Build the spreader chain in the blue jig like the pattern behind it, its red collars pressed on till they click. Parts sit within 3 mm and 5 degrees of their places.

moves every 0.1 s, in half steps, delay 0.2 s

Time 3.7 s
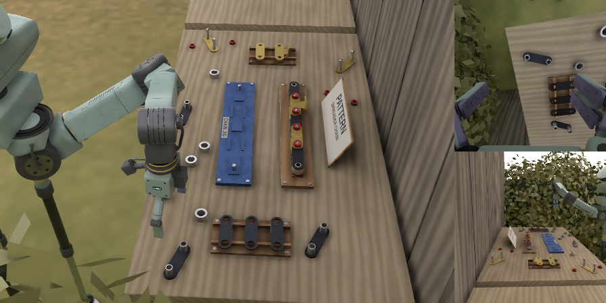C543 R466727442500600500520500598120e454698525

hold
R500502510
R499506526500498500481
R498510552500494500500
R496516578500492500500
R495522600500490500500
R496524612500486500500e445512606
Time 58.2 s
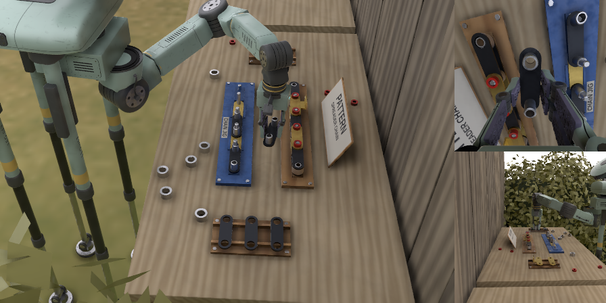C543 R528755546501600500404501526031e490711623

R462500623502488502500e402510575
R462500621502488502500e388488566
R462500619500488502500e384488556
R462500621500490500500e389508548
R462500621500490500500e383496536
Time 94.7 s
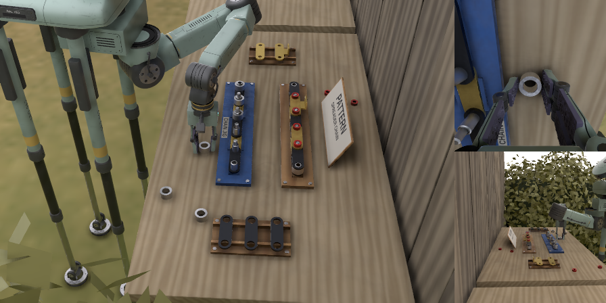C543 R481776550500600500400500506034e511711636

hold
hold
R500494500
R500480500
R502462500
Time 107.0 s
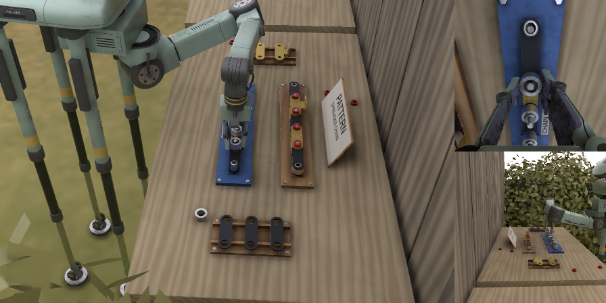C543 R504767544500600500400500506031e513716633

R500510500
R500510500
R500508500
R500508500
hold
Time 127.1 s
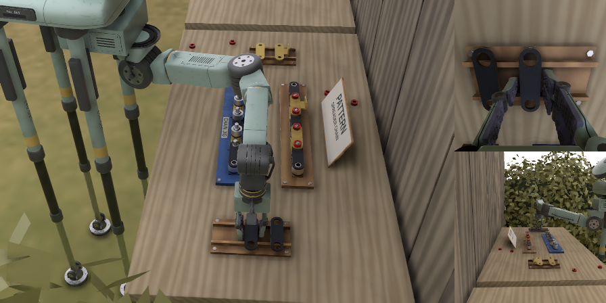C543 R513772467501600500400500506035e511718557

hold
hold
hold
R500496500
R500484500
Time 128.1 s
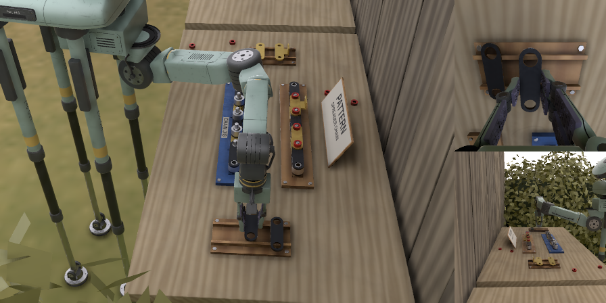C543 R512763469501600500400501507031e511714558

R494480612500498502500e531494607
R492494616e526496613
R492500616502500502500e516494612
R492500618e510500612
R492500616e504508610
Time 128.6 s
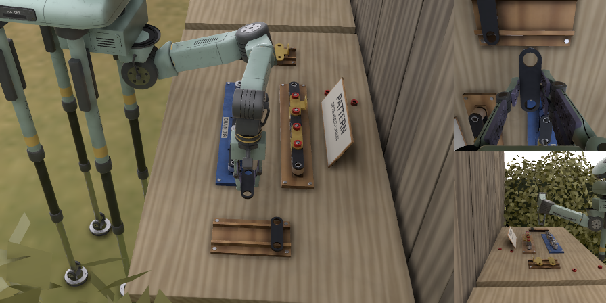C543 R511756497501600499400501506031e518709584

R492502618e494504612
R492502618e486508615
R492500618
R492500618
R492500620
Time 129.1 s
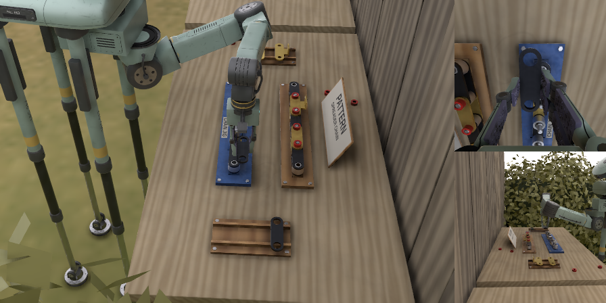C543 R508756530501600499400501506031e517710616

R492500618e444502618
R492502616e430494614
R491506608e431508602
R495510588e435508584
R498518556e446488554
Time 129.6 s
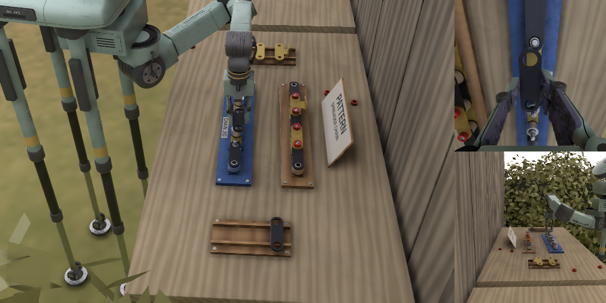C543 R506756562501600499400501506031e504712648

R497524528e467490531
R498516510
hold
hold
hold
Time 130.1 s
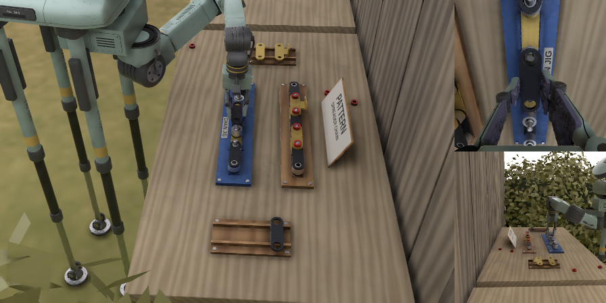C543 R505760573500600500400500506031e492712661

R500502498
R502506498
R502510500
R500510500
R500510500
R500510500
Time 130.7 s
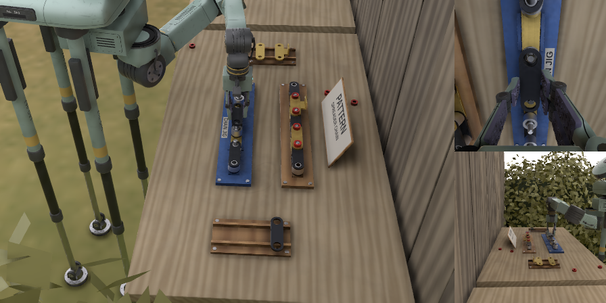C543 R505762572500600500400500506031e493713661

R500510500
R500510500
R500510500
R500510500
R500510500
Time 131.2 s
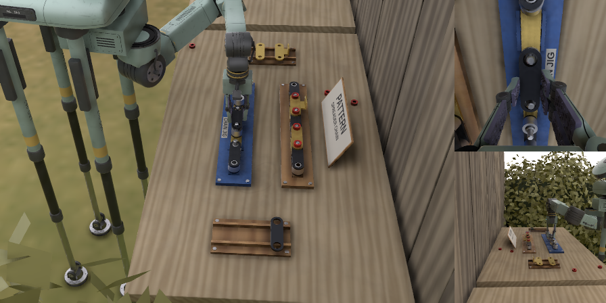C543 R505765572500600500400500506031e493714661

R500510500
R500508500
hold
hold
R500500500
hold
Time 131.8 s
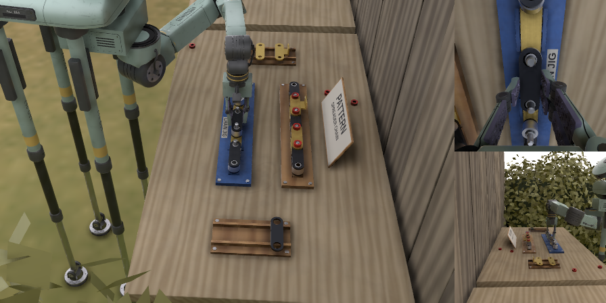C543 R505767572500600500400500506031e493715662

hold
hold
R500500500500500500511
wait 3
R500494500
R500482500
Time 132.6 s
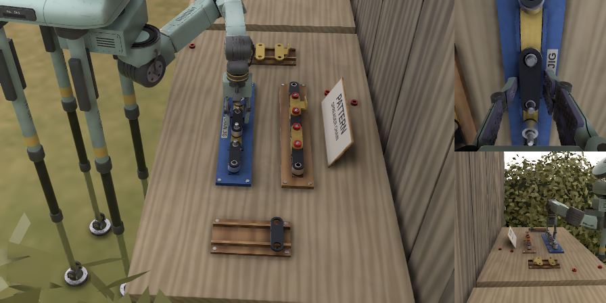C543 R505767572500600500400500506042e493715662

R500462500
R500436498
R503428482500500500504
R514448440
R523474403
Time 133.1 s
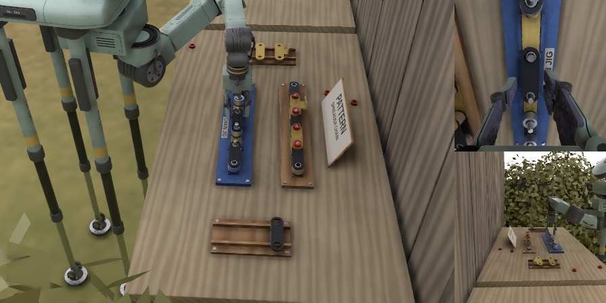C543 R505759572500600500400500506042e492712661

R526490385500498502500
R526498383500496500500
R526502385
R528500387498498498500e552514388
R528500385e550528384
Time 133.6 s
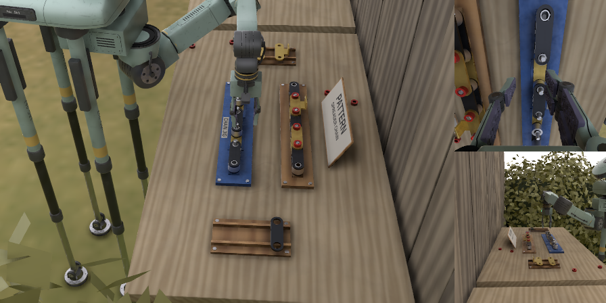C543 R511751548499600500400499505046e506701637

R526502387498496500500
R526502385
R526502385500498498500
R528502385500498498500
R528502387498496498500
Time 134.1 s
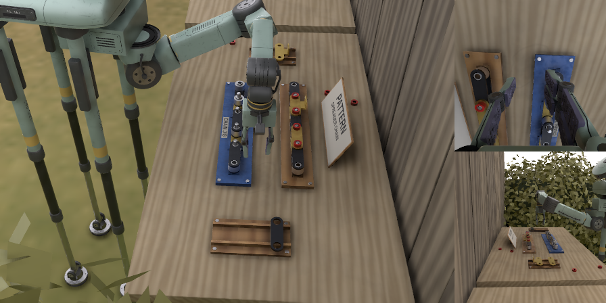C543 R518751516499600500400499502046e516703606

R526502387
R528508385
R526520387498498496500
R525536399
R518558425500498498500
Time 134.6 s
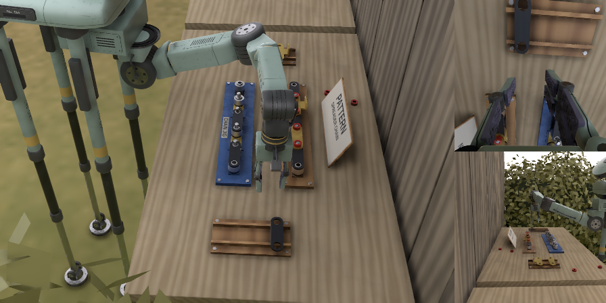C543 R526751485499600500400499500046e514706573

R513566454e485526456
R507554478e498522486
R504534494e504514504
R502520500498500498500e506508508
hold
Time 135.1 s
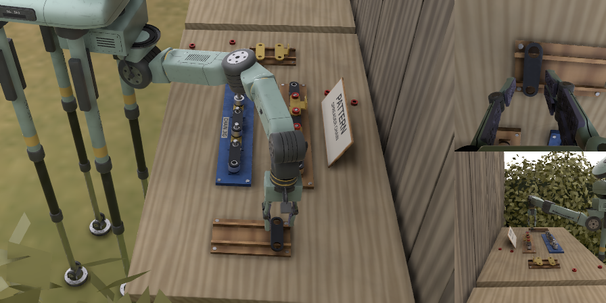C543 R530764467499600501400499498046e508713554

hold
R496510494500508500500
R494522490500516500500
R494528494
R498524498500504500473
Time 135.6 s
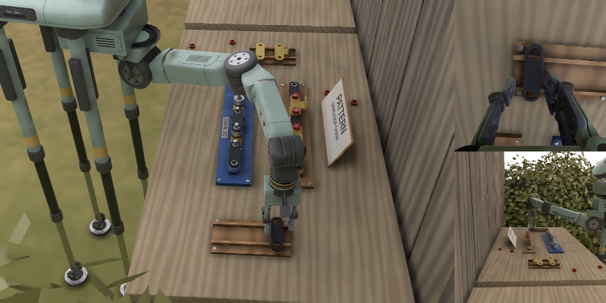C543 R530767467500600500400500501046e509715554

R500514500
R500504500
hold
hold
hold
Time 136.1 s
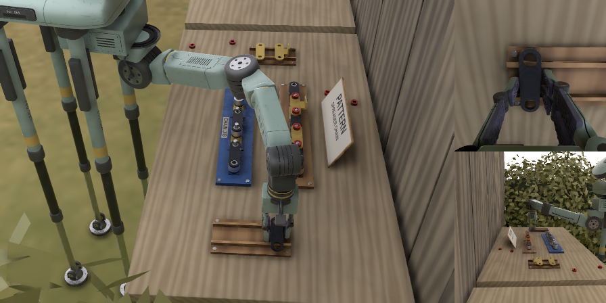C543 R529772466500600500400500506033e509717554

hold
hold
R500496500
R500484500
R500466504
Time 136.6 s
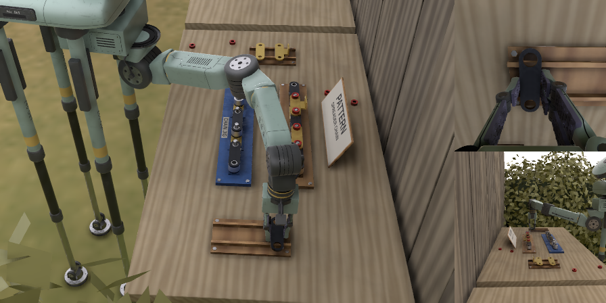C543 R529772466500600500400500506031e509717554

R497446518
R493432540
R490440572
R487460598
R484480613
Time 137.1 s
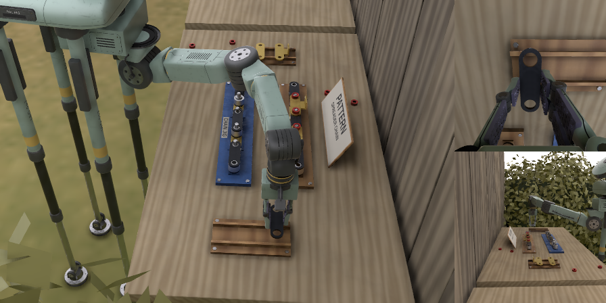C543 R528761470501600499400501506031e510711558

R484492619
R482498619
R482500619
R482502619
R484502621
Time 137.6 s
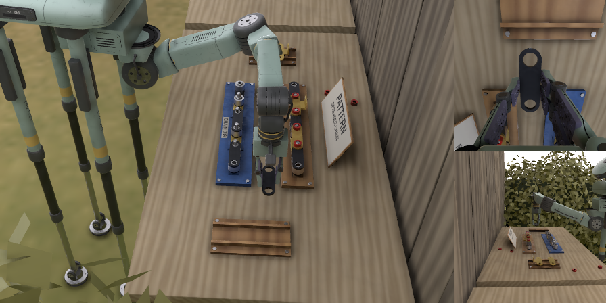C543 R524755500501600499400501506031e517704590

R484500619
R482500619
R482502619
R484502619
R484500619
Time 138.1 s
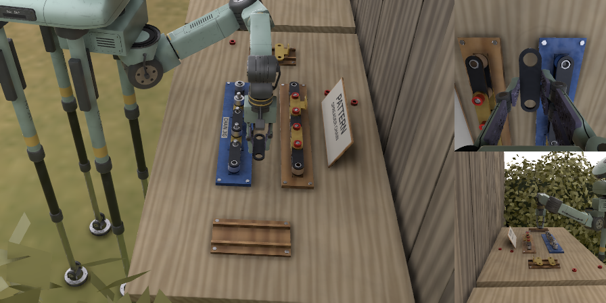C543 R519755532501600499400501506031e513703622

R482500617
R482500617
R484500619
R484500621
R482500617
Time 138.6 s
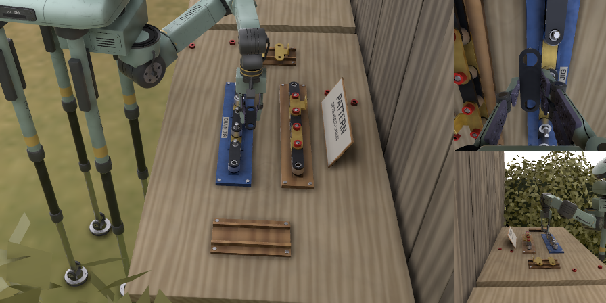C543 R514756564501600499400501506031e498707653

R482500617e390510580
R484502617e380500570
R485506605e384494554
R487512586e405502537
R492518558
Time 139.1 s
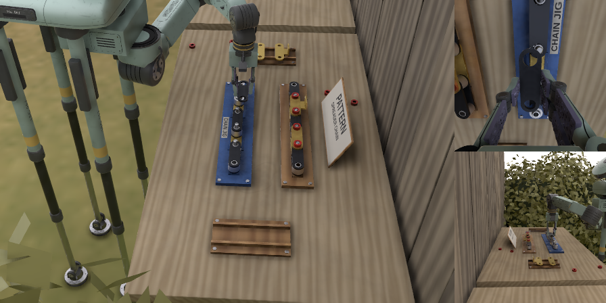C543 R510756597501600499400501506031e470713677

R497522528
R500516510
hold
hold
hold
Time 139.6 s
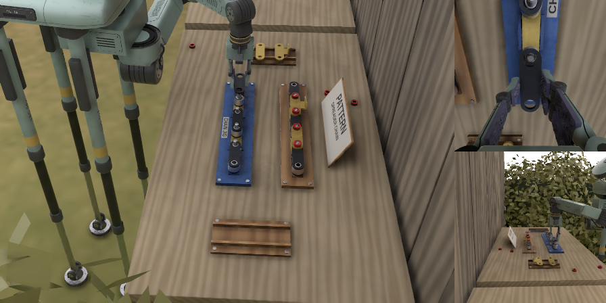C543 R508760610500600500400500506031e456716683

R500502500
R498506500
R498508498
R500510498
R500510500
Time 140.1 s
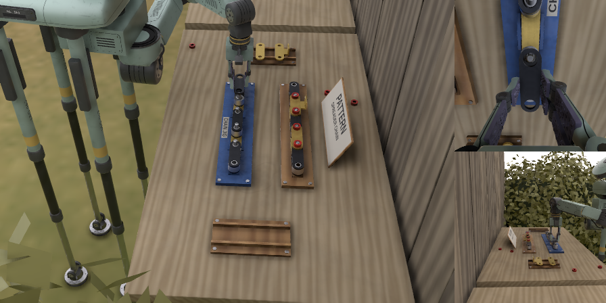C543 R507761610500600500400500506031e456716683

R500510500
R500510500
R500510500
R500510500
R500510500
